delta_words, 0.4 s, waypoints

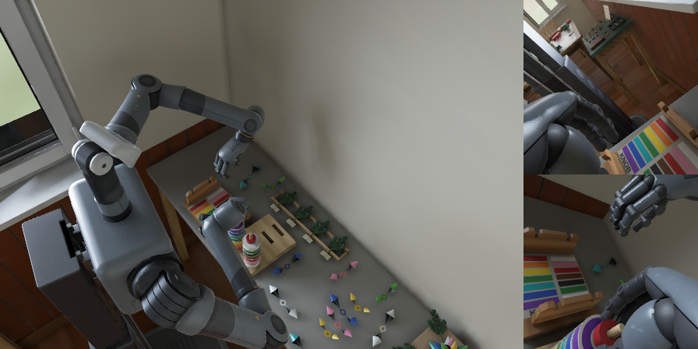R -99 1281 823, -1 100 0, 16 0 99, 24, tips 16 27 123, 25 67 124, 6 68 124, -14 62 121. L -124 1240 1022, 0 100 0, 78 0 62, 44, tips 16 -17 123, 26 -77 124, 6 -77 125, -15 -77 121. Camera 1479, 0 78 62, 100 1 0

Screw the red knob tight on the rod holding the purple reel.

R right 1 down 5 away 1 tipnear 1 cw 46 close 15t505525492i499486496m500491497r500500500 L away 1t500500500i500500500m500500500r500500500
